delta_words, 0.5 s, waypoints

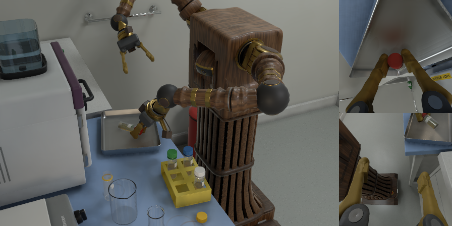R -119 648 1412, 41 57 -71, -90 35 -25, 100. L -99 738 1075, -48 82 32, -56 0 -83, 24. Camera 763, 0 53 85, 100 -1 0

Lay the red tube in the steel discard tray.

R right 0 L right 0 open 19
